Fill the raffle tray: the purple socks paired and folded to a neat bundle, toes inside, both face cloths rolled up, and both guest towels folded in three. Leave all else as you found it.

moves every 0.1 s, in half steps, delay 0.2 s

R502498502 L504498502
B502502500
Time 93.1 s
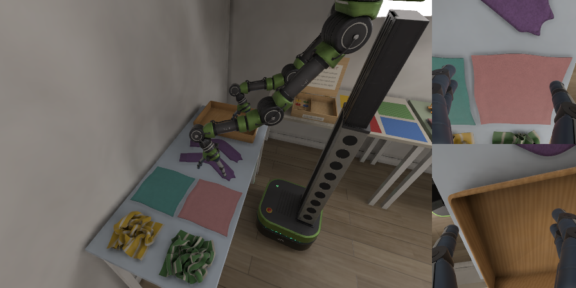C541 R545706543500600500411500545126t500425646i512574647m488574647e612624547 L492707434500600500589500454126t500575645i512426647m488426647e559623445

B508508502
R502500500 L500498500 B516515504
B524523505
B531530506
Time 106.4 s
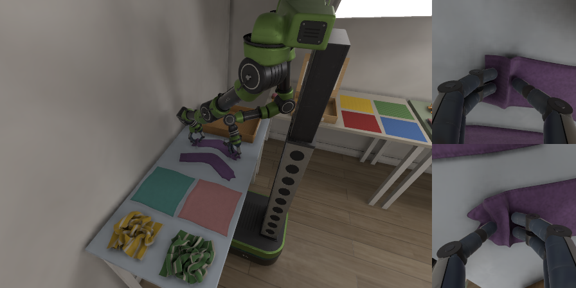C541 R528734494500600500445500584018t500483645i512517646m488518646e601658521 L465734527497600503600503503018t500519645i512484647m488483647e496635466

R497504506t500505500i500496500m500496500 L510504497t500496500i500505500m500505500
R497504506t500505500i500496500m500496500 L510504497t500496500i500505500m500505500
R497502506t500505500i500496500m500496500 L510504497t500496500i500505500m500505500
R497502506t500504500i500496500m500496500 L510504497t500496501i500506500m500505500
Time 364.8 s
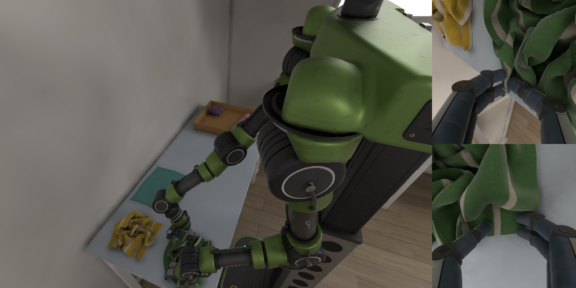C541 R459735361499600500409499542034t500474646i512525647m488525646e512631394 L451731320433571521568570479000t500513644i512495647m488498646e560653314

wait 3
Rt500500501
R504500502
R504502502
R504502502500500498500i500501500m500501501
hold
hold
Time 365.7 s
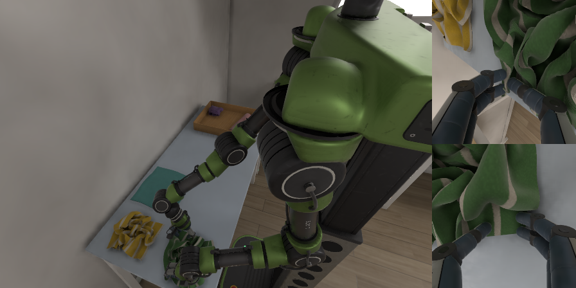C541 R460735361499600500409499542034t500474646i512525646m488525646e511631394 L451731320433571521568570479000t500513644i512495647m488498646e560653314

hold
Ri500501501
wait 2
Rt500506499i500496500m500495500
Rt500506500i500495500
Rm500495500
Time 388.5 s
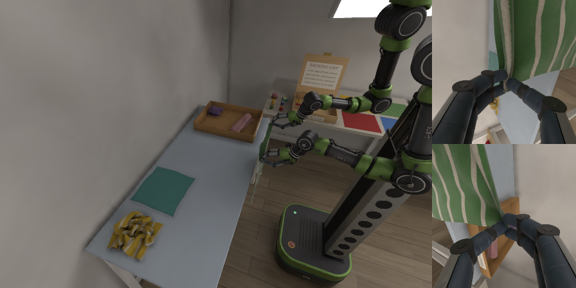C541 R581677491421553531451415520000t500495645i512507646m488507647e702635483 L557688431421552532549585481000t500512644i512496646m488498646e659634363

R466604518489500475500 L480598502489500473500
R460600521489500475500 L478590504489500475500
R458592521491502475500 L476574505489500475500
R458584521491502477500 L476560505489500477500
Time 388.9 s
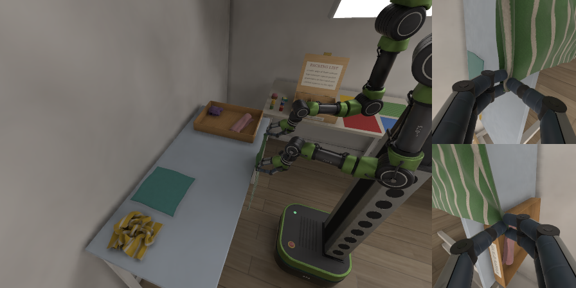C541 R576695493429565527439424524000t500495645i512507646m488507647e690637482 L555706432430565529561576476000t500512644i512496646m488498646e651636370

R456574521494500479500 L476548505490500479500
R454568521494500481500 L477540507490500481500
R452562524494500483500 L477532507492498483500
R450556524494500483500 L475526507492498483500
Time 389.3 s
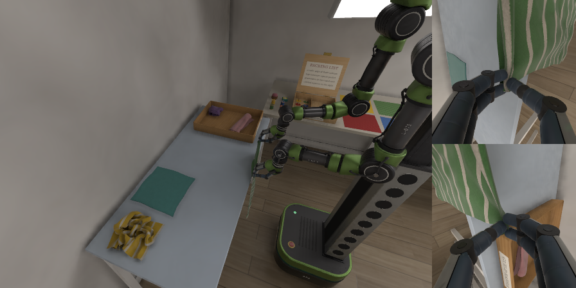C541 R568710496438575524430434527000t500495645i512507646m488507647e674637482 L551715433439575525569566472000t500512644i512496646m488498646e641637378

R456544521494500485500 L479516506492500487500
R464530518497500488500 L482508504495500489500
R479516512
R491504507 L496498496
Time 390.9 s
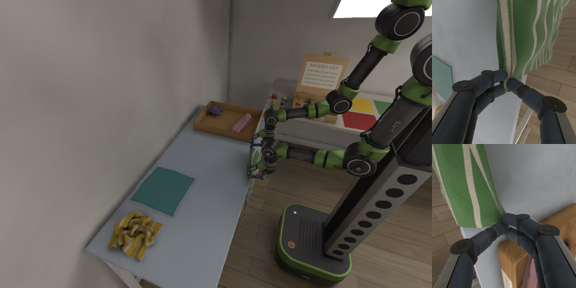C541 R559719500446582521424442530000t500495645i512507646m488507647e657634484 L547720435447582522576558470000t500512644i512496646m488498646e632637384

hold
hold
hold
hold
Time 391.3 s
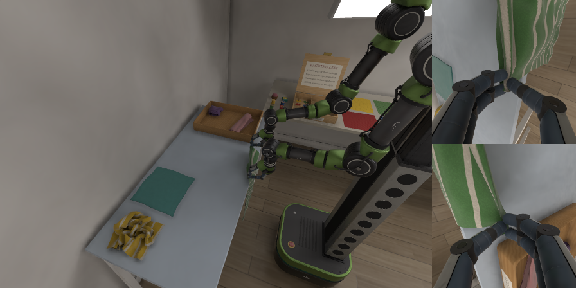C541 R559720500446582521424443530000t500495645i512507646m488507647e657634484 L546720435447582522576558470000t500512644i512496646m488498646e632637384

hold
hold
hold
hold
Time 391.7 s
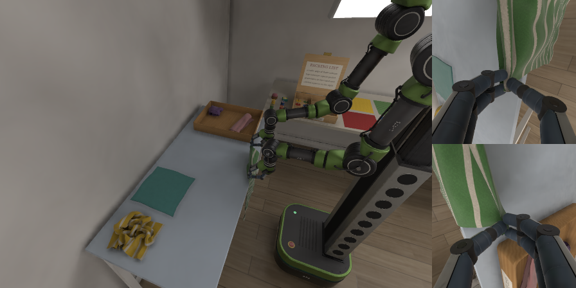C541 R559720500446582521424443530000t500495645i512507646m488507647e657634484 L546720435447582522576558470000t500512644i512496646m488498646e632637384

hold
hold
hold
R494496505500500498500 L494496501498500498500
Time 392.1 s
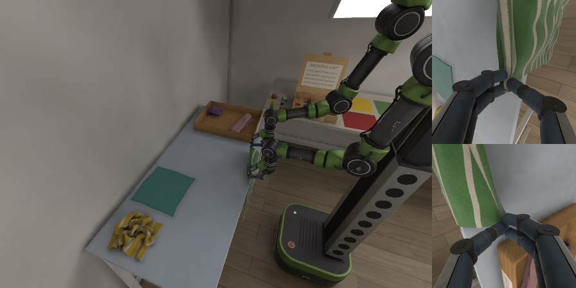C541 R559720500446582521424443530000t500495645i512507646m488507647e657634484 L546720435447582522576558470000t500512644i512496646m488498646e632637384

R487496506500500496500 L486496504496500496500
R481494508499500494500 L481496506495498494500
R481496508499502494500 L481496506495498494500
R487494506
L494496501
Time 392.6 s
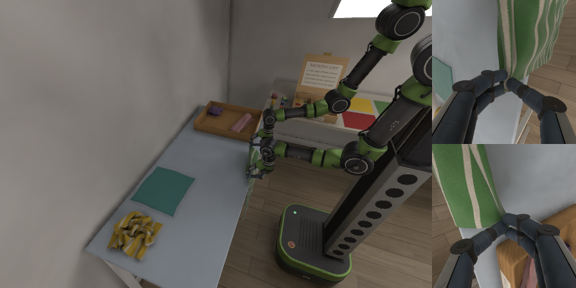C541 R557719500448583520423444531000t500495645i512507646m488507647e652633485 L544719436448583520577555469000t500512644i512496646m488498646e628637386

R498494502500500500500
R500496502
hold
hold
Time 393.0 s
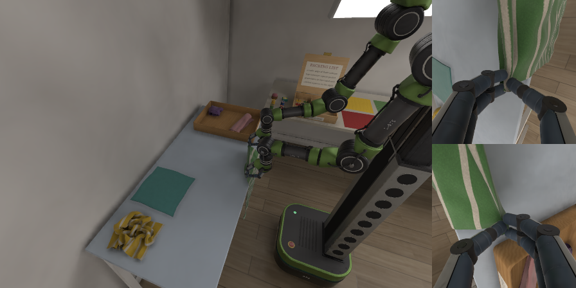C541 R556719501450584520422446531000t500495645i512507646m488507647e651633485 L543719437449584520578554469000t500512644i512496646m488498646e627636387

hold
B503500500
B509500500
B516501500
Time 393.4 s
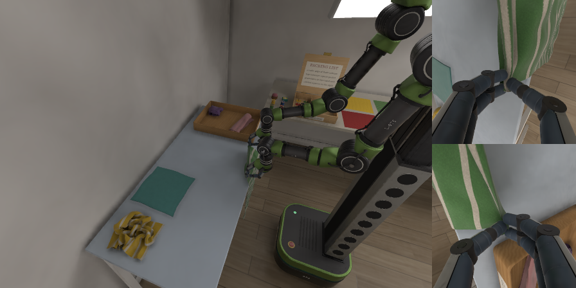C541 R556719501450584520422446531000t500495645i512507646m488507647e651633485 L543719437449584520578554469000t500512644i512496646m488498646e627636387

B523501500
B530501500
B536501499
L496498500 B541502499
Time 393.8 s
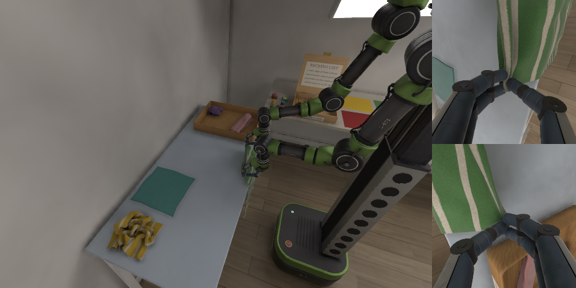C541 R549719503449584520422445531000t500495645i512507646m488507647e641633489 L536719439449584520578555469000t500512644i512496646m488498646e618636390

B545502500
B549502500
B552502499
B555502499
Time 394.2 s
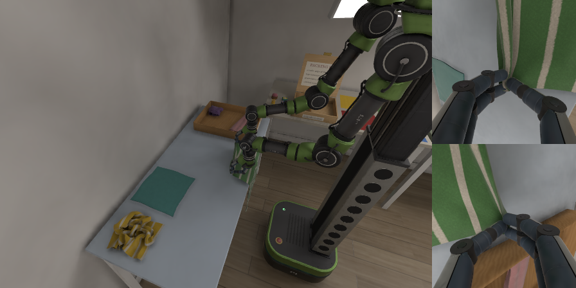C541 R531719510450584520422446531000t500495645i512507646m488507647e623633495 L518719446449584520578554469000t500512644i512496646m488498646e599636397

B556502500
B556503500
B556503499
B554502499
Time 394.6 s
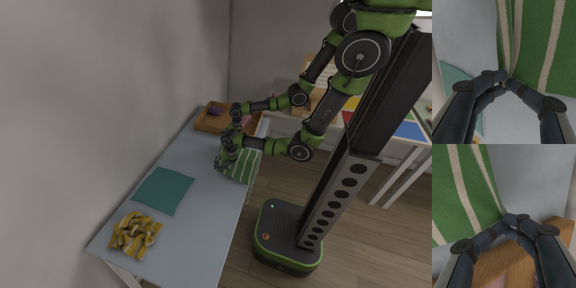C541 R508719518450584520422446531000t500495645i512507646m488507647e600633503 L495719454449584520578554469000t500512644i512496646m488498646e576636405

B551502500
R504496502 B548502500
B544502499
B539501499
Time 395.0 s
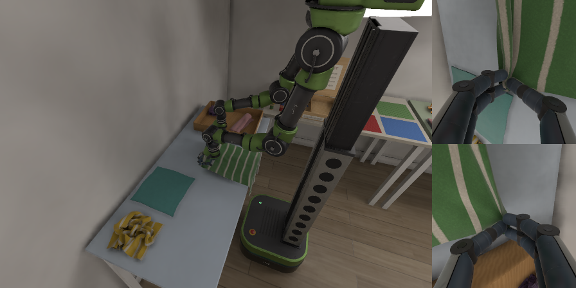C541 R486719526450584520422446532000t500495645i512507646m488507647e579633511 L473719462449584520578554469000t500512644i512496646m488498646e554636413

B534501500
B528501500
B520501500
B513501500
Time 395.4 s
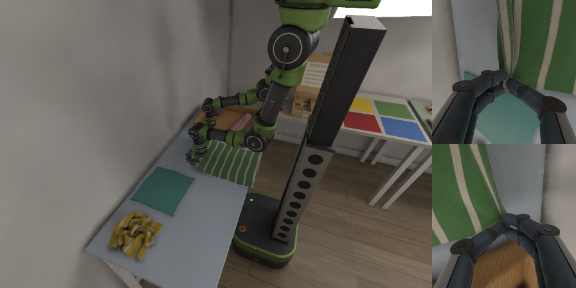C541 R470719532450584520422446532000t500495645i512507646m488507647e565633516 L457719468449584520578554469000t500512644i512496646m488498646e540636418

B506500500
hold
hold
hold
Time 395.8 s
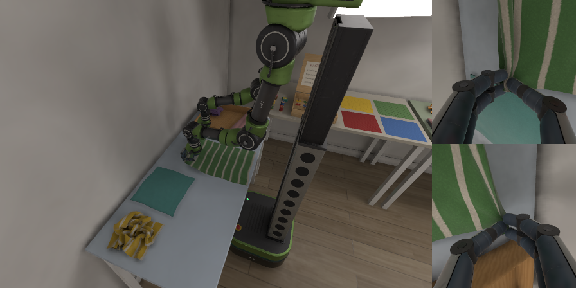C541 R466719534450584521422446532000t500495645i512507646m488507647e562633518 L452719470449584520578554469000t500512644i512496646m488498646e537636419

hold
hold
R500506500 L500506500
R502510498500500498500 L504510500500500498500
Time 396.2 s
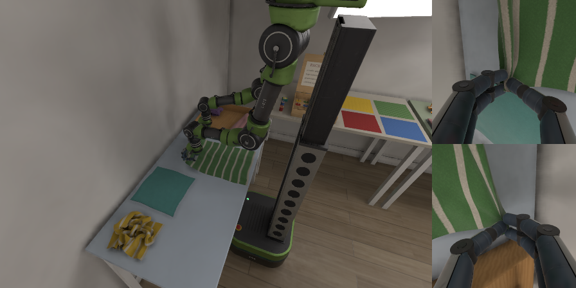C541 R466719534450584521422446532000t500495645i512507646m488507647e561633518 L453719470449584520578554469000t500512644i512496646m488498646e536636419

R504518498 L506518499
R504524498498498496500 L504524500500500496500
R504530498498498496500 L504528502498500496500
R502530498497498494500 L506530501497500494500
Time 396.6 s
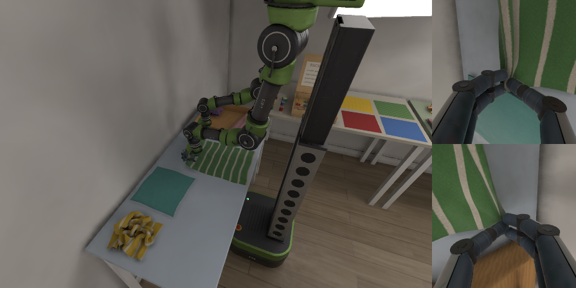C541 R466722533450584520422446532000t500495645i512507646m488507647e559632518 L453722470450584520578554469000t500512644i512497646m488498646e535636420

R502530498497500492500 L508530501497500492500
R506530495497500492500 L508528501497500492500
R506524495497500492500 L508524499497500492500
R507518495 L508518499497500494500
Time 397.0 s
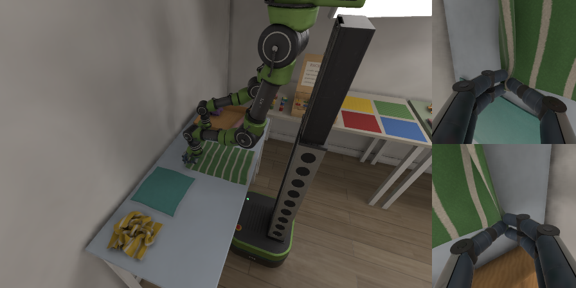C541 R466727533453587518420450532000t500496645i512507646m488507647e554630519 L454727470453586518580550468000t500512644i512497646m488498646e532635422

R506508495500500496500 L506510499
R506504497 L504504500500500498500
hold
hold
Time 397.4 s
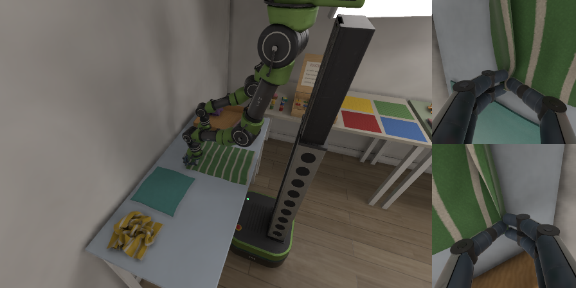C541 R467730532456588518418453533000t500496645i512507646m488507647e552629519 L455730470456588517582547467000t500512644i512497646m488498646e530635424

hold
Rt500513493i500490496m500489495 Lt500489495i500508496m500508495
Rt500498498i500502499m500502498 Lt500500499i500495499m500495499
Rt500484500i500516500m500516500 Lt500513501i500480500m500481500
Rt500477500i500520500m500520500 Lt500517502i500480501m500476501
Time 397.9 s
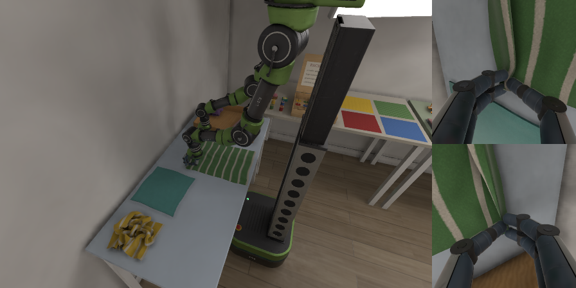C541 R467731532457588518418453533000t500495645i512508646m488508646e551629519 L455730470456588517582547467000t500512644i512496646m488496646e530635424

Rt500478501i500518501m500518501 Lt500516502i500479501m500479501
Rt500488500 Lt500508500i500489500m500489500
Ri500504500m500504500 Lt500503500
Ri500501500m500501500
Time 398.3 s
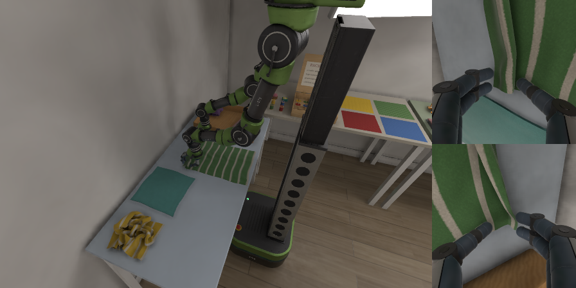C541 R467731532457588518418453533038t500472645i512527646m488527647e551629519 L455730470456588517582547467038t500529646i512474647m488473647e530635424

hold
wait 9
R502496500 L504498500
hold
hold
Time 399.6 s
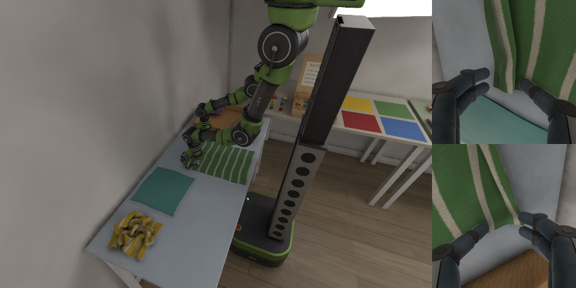C541 R467731532457588518418453533041t500471645i512528646m488528647e551629519 L455730470456588517582547467040t500530646i512472646m488472646e530635424

hold
R504498500 L502498498
hold
R504496498 L504496498
hold
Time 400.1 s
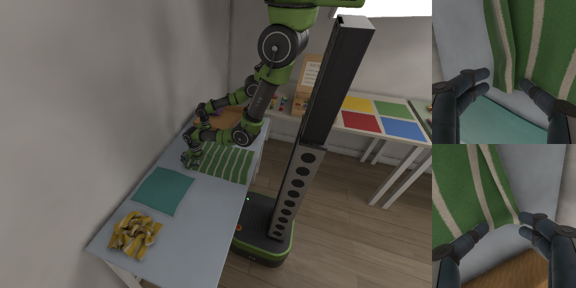C541 R468730532457588518418453533041t500471645i512528646m488528647e552629519 L455730470456588517582547467040t500530646i512472646m488472646e531635423

R504494498 L504494500
R504492500 L504492500
R506488499498500502500 L504488500
R506484499 L504484500500500502500
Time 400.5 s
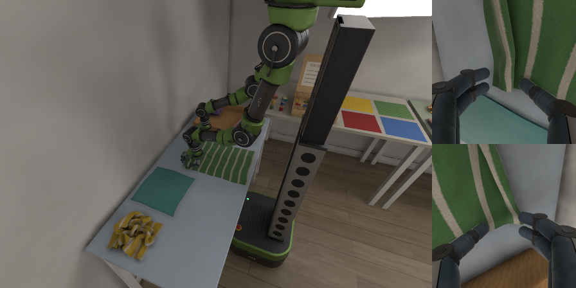C541 R468730532457588518418453533041t500471645i512528646m488528647e553630519 L456730470456588517582547467040t500530646i512472646m488472646e531635423

R508478497500500504500 L504478500500500504500
R508470497503500506500 L506470497503500506500
R511462495503500506500 L506462497503500506500
R511456495503500508500 L506458497503500506500
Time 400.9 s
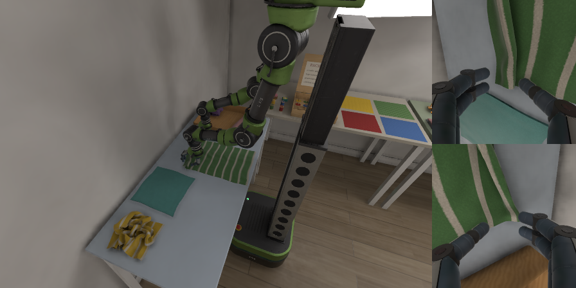C541 R469726532455588518419452533041t500470645i512528646m488528647e557631518 L456726470455587518581548468040t500530646i512472646m488472646e534636421

R515456488503500506500 L506456497503500506500
R516456482503500506500 L506456495503500506500
R517454470503500506500 L507454493501500506500
R519452458 L509452491501500506500
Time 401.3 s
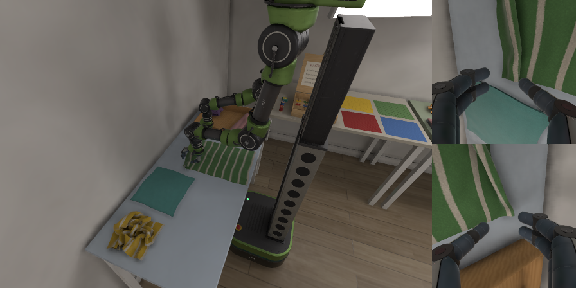C541 R471719530452586519421448532041t500470645i512528646m488528647e565634517 L457719470452586519580552468040t500530646i512472646m488472646e538637418

R519454452502500504500 L509454491
R517460456 L509460491
R512472468 L507472493502500502500
R506486483
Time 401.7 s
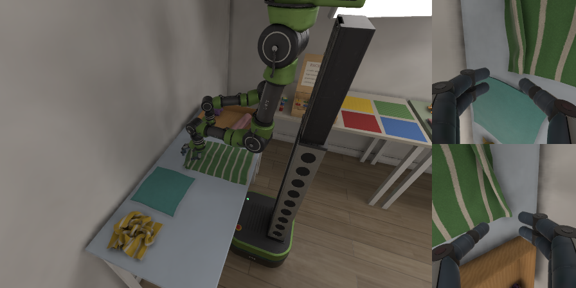C541 R473711523450584520422446531041t500470645i512528646m488528647e572636515 L458711468450584520578554469040t500530646i512472646m488472646e543637416

R503494492 L502494498
hold
hold
L502498500
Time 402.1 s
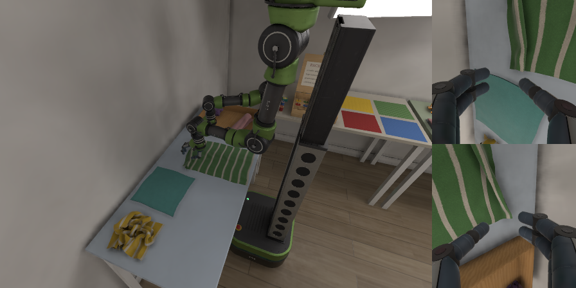C541 R474710521450584520422446531041t500470645i512528646m488528647e573636514 L458710468450584520578554469040t500530646i512472646m488472646e544637415

R504498500 L504498502
R514498496498500498500 L513498507498500496500
R527500491497500494500 L523500511495500493500
R547504485495500489500 L538504520495500489500
R562508479492500483500 L553508524494500485500
